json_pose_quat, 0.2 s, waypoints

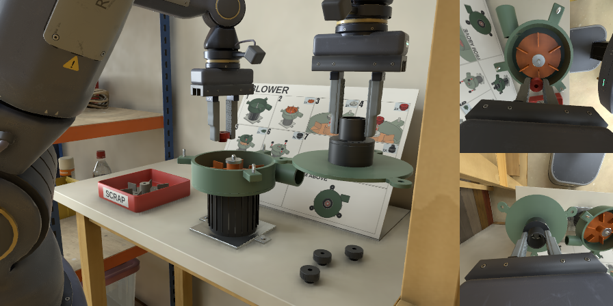R 469 -339 227, 0 0 -100, -20 98 0, 35. L 482 -74 182, 0 0 -100, -98 21 0, 25. Base. Camera -8 -564 304, 70 68 -23, 69 -72 0
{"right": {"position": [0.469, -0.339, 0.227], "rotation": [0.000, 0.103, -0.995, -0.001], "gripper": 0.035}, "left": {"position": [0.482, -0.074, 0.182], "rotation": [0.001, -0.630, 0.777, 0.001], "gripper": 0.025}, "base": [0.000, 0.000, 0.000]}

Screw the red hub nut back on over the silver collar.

{"right": {"position": [0.468, -0.339, 0.229], "rotation": [-0.001, 0.103, -0.995, -0.001], "gripper": 0.025}, "left": {"position": [0.475, -0.106, 0.179], "rotation": [0.001, -0.769, 0.639, -0.003], "gripper": 0.001}}
